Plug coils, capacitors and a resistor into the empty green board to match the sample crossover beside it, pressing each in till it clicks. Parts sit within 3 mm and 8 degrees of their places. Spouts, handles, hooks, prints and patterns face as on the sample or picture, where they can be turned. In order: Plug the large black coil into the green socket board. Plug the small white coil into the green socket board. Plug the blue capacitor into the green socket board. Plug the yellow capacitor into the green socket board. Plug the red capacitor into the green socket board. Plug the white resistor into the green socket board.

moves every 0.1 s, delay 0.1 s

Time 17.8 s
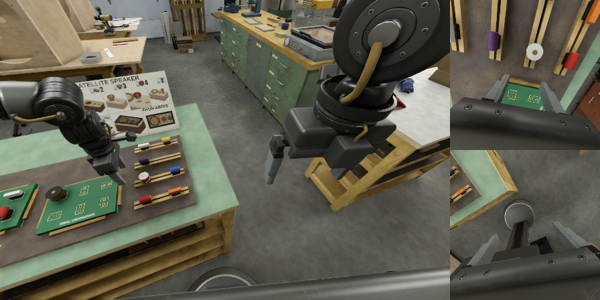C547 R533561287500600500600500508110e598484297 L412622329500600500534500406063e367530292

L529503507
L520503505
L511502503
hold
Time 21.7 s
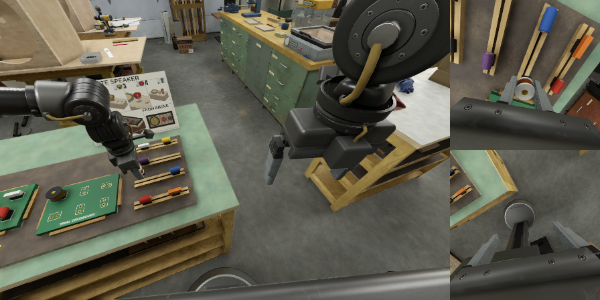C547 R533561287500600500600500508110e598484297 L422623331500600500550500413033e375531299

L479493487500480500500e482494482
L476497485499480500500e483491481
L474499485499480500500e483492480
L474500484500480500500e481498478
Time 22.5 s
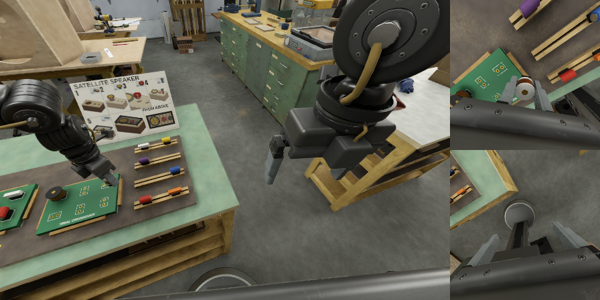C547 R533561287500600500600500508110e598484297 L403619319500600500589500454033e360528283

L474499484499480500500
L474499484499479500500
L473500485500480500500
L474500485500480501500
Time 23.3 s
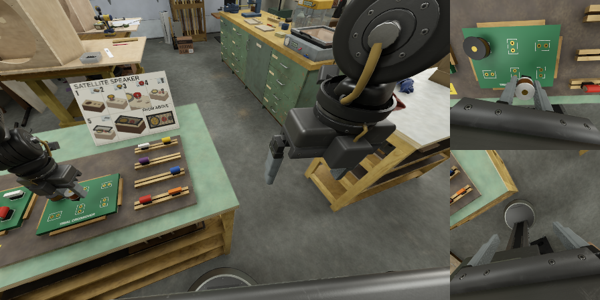C547 R533561288500600500600500508110e598484297 L382620307500600500599500511033e347534261

L489510494500486501500
L494510497500490501500
L498509498500493500500
L500506499
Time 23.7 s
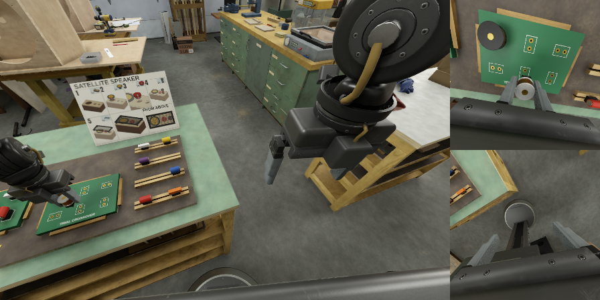C547 R533561288500600500600500508110e598484297 L377624304499600500595501531033e345537257

L500503499
L500501500500500500500
L500500500
hold
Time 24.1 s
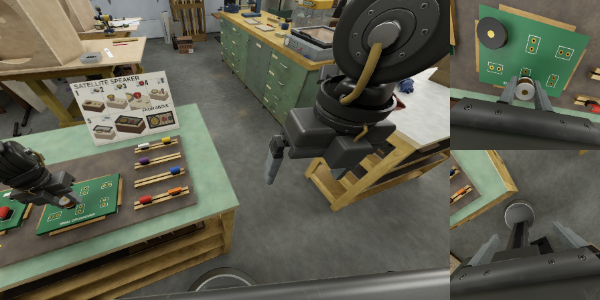C547 R533561288500600500600500508110e598484297 L377626304500600500594500534033e345538257

hold
L500505500
L500510500
L499511500
L499508501
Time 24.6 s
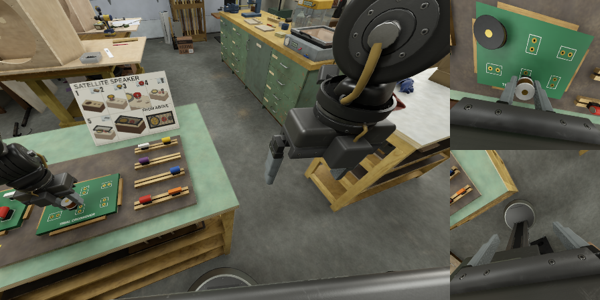C547 R533561288500600500600500508110e598484297 L377629304500600500594500534033e345539258

L500507500
L501506500
L501507500
L500507500
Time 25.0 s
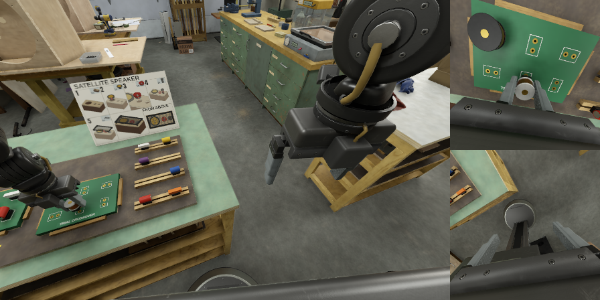C547 R533561287500600500600500508110e598484297 L377631304500600500594500534033e345540258

L500505499
hold
hold
hold
L500504500
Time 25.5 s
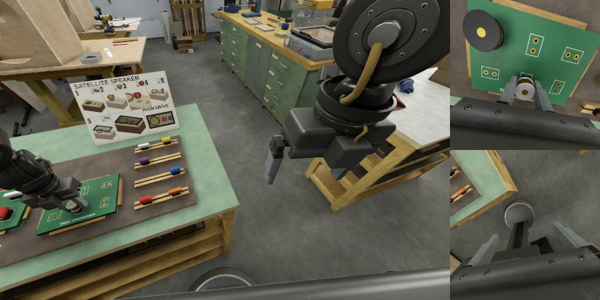C547 R533561287500600500600500508110e598484297 L377634304500600500594500534033e345541258

L500508500
L500512500
L500514500
L500518500
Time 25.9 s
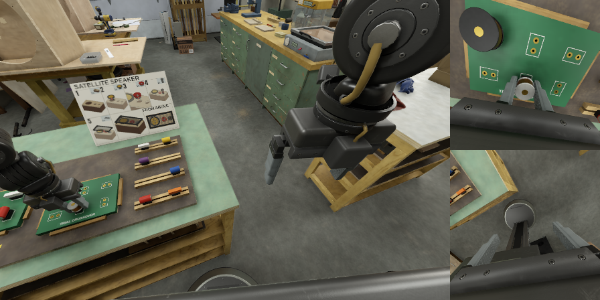C547 R533561288500600500600500508110e597484297 L377635304500600500594500534033e345542259

L499520500
L499520500
hold
hold
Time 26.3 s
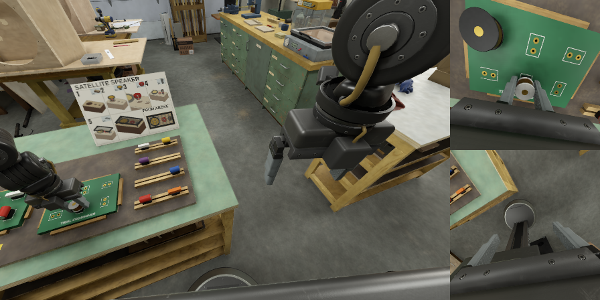C547 R533561288499600500600501508110e596484298 L376635305499600501594501534033e344542261

R496500504 L497503503
hold
L497503503500500501500
hold
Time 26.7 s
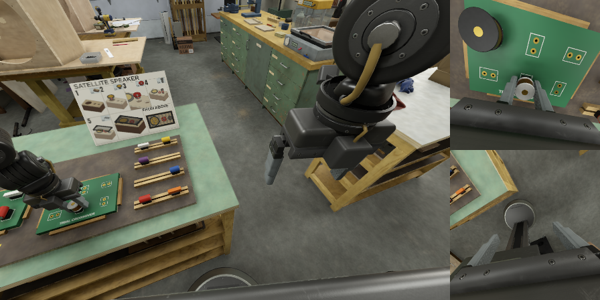C547 R533561287500600500600500508110e597484297 L376635304500600500594500534033e345542259

hold
L499502502
L499501501
L499500500
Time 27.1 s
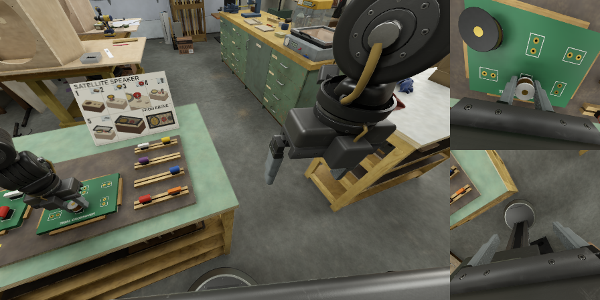C547 R533561288500600500600500508110e597484297 L376635304500600500594500534033e345542259

hold
L499500498
L499499497
L499497497
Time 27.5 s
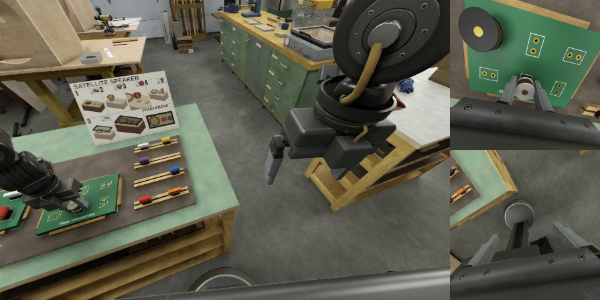C547 R533561287500600500600500508110e598484297 L377635304500600500594500534033e345542259

L500495498
hold
hold
R501500498
hold
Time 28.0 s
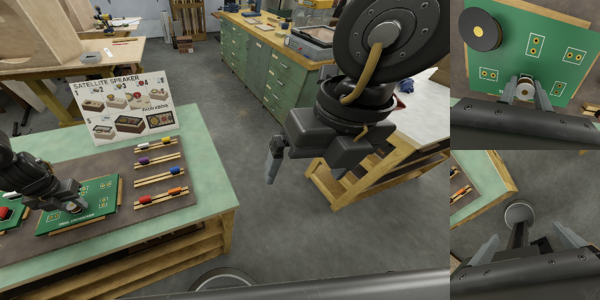C547 R533561287500600499600500508110e598484296 L377635303500600500594500534033e345542257

hold
L500497499500501501517
L500498498
L500498499
hold
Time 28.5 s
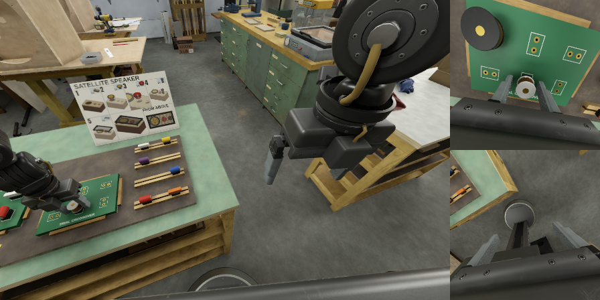C547 R533561287500600500600500508110e598484297 L376635303500600500594500534050e345542258

L500501502
hold
hold
hold
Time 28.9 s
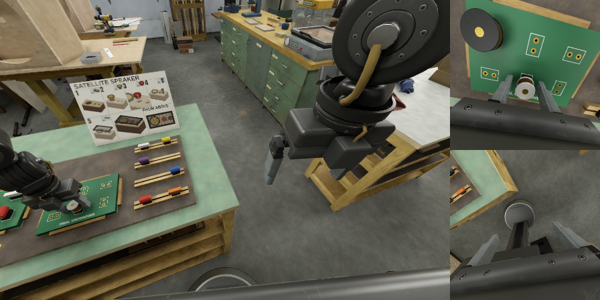C547 R533561287500600500600500508110e598484297 L377635303499600500594501534050e345542258

hold
hold
L500499500
L500497500
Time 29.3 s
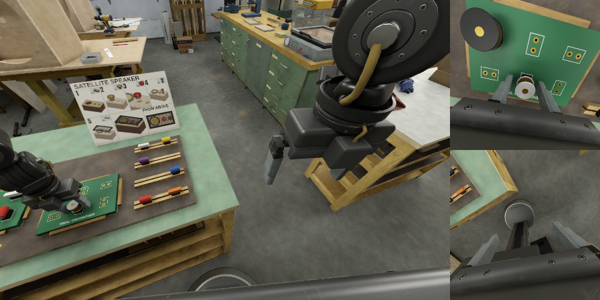C547 R533561287500600500600500508110e598484297 L376635304499600500594501534050e345542258

L501492500500501500500
L501486500500503500500
L503482501500506500500
L507480502500509500500
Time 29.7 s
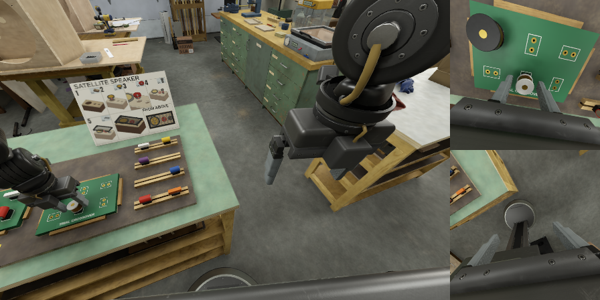C547 R533561287500600500600500508110e598484297 L377631304499600500595501531050e345541258

L513480506500512500500
L519481509500515500500
L526487513499518500500e511484524
L531492516499520500500e515485531
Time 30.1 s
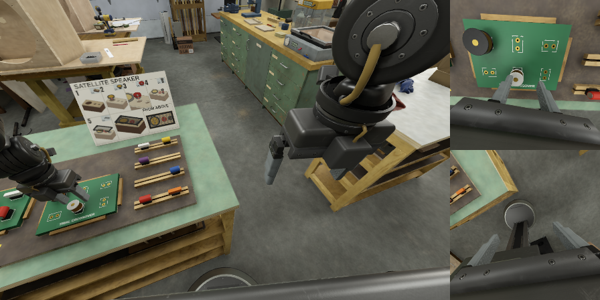C547 R533561287500600500600500508110e598484297 L383623306499600501599501513050e346537261

L535496518500520500500e519489535
L538499518500520500500e522492537
L538500519500520500500e523491536
L538500519500520500500e526492536
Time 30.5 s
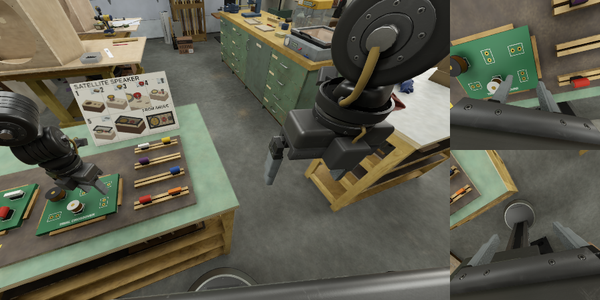C547 R533561287500600500600500508110e597484297 L397622314499600500599501484050e354532274

L538500519500520499500e526494533
L539500519500521499500e529495533
L538500519500520500500
L538500519500520500500
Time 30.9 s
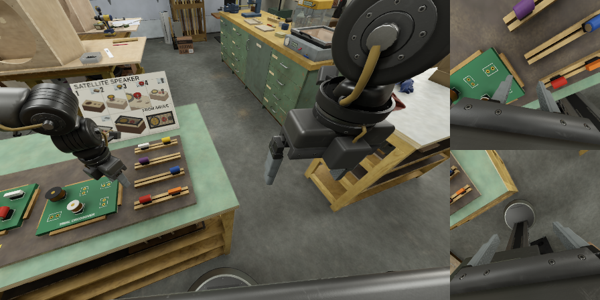C547 R533561287500600500600500508110e597484297 L411622321500600500592501460050e365529289

L538500519500520500500
L538499519500521500500
L538500519500520500500
L538500519500520500500
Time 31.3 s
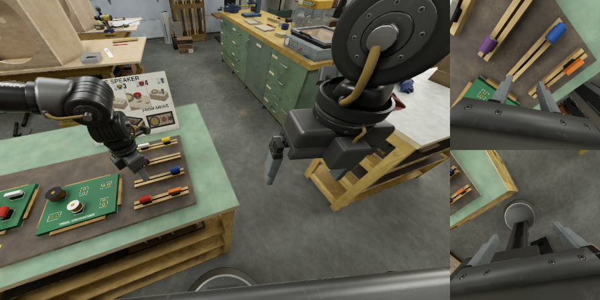C547 R533561287500600500600500508110e597484297 L428622329499600500574501432050e378528301

L537501519500520499500
L535501518500520499500e535497518
L530502515500517500500
L526502512501514500500
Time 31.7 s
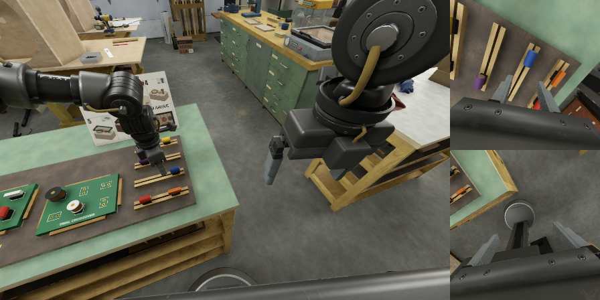C547 R533561287500600500600500508110e597484297 L443622337499600500552500415050e392528310

L519502509501511500500
L512502506500508500500
L506502503500505500500
hold
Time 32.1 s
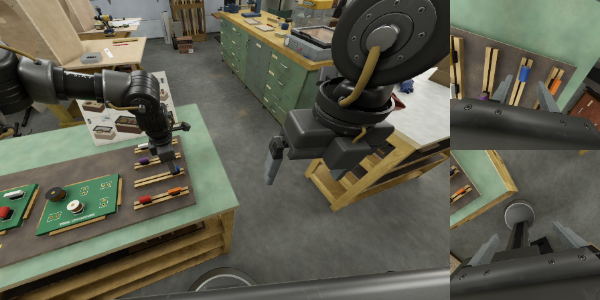C547 R533561287500600500600500508110e597484297 L450623340499600500539500408050e401528314

hold
L500500500
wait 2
L500502500500500499492
L500505501
